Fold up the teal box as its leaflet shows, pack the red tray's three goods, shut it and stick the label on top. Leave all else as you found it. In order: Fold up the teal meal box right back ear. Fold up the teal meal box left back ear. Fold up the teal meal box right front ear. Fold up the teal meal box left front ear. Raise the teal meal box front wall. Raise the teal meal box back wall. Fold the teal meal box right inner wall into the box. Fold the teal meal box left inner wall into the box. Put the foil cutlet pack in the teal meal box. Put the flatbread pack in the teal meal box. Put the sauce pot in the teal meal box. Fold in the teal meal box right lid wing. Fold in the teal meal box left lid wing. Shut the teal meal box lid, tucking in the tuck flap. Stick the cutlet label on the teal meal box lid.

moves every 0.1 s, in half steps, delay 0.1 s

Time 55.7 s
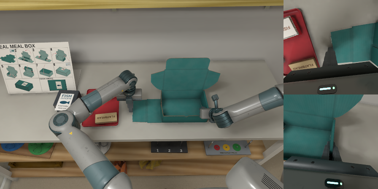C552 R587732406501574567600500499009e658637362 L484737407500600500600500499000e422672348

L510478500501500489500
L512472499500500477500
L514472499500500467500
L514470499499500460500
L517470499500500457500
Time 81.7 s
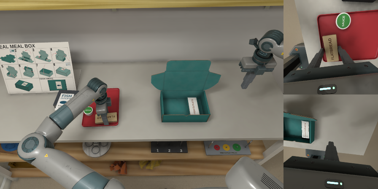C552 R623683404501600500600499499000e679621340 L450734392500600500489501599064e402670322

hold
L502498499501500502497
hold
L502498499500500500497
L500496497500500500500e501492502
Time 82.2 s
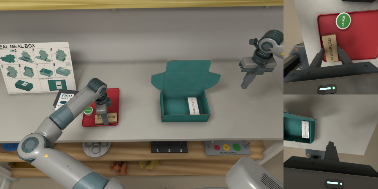C552 R623683404501600500600499499000e679621340 L450734392500600500489500599058e402670322

L500496497500500500497
hold
L502494499
L502470499
L504442499500502500500
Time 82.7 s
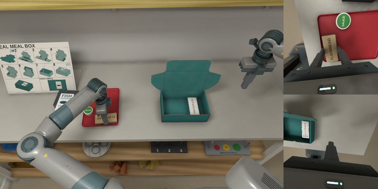C552 R623683404501600500600499499000e679621340 L450734392500600500489500599055e402669322

L521410501500512500500
L545396503500524500500
L577408508500540500500
L603432512500554500500
L617456513500562500500e554476577
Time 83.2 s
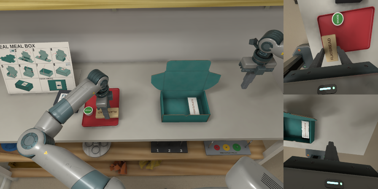C552 R623683404501600500600499499000e679621340 L455719393500600500500500600055e405664326

L622468514500566500500e562476581
L625472514500566500500
L627472513500566500500
L627472513500566500500
L625474514500566500500
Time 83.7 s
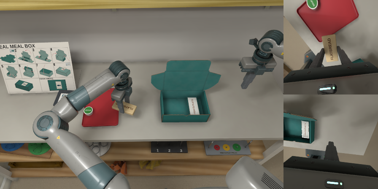C552 R623683404501600500600499499000e679621340 L479712396500600500543500590055e417659341

L625478514500566500500
L626480516502566499500
L628486515502566499500e594486569
L626490516502566499500
L627496518500566500500
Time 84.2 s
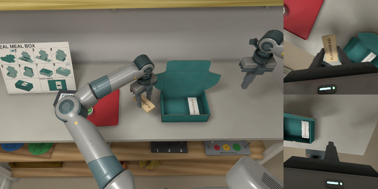C552 R623683404501600500600499499000e679621340 L505707400500600500579500562055e434657356

L626502519500566500500
L627510520500566500500
L624514523502566499500
L607516521502556499500
L583514516502544499500
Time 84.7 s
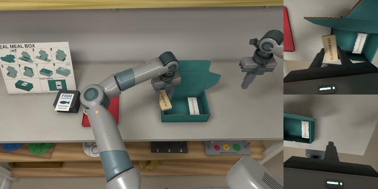C552 R623683404500600500600500499000e679621340 L530708404500600499598500520055e455656368

L550508509502528499500
hold
L506498501
hold
hold
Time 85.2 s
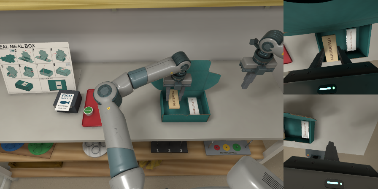C552 R623683404500600500600500499000e679621340 L541710407500600500600500499055e465658372

hold
L502522499
L502548503
L502582503
L501602504
L499600506
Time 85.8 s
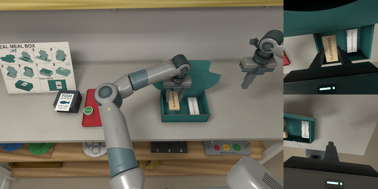C552 R623683404500600500600500499000e680621340 L542716407500600500600500499055e465661372

L498586504
L498560504
L498538501
L500518500
L500506500500500500511
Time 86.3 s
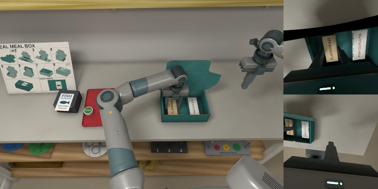C552 R623683404500600500600500499000e680621340 L542733409500600500600500499055e465671373

hold
hold
hold
L498494497
L498470494
